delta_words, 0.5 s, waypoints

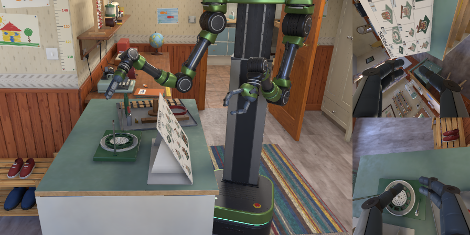R -339 550 1556, -50 84 -21, -15 15 98, 32, tips 0 -25 146, 12 24 147, -12 23 147. L 248 516 1321, -76 51 -40, 62 75 -23, 30, tips 0 24 145, 12 -23 146, -12 -23 146. Base. Camera 790, 1 39 92, 100 -2 0

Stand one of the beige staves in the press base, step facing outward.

R right 3 up 1 near 4 tipaway 0 close 1t500500500i500500500m500500500 L right 3 down 1 near 4 open 1t500500500i500500500m500500500 B498514383
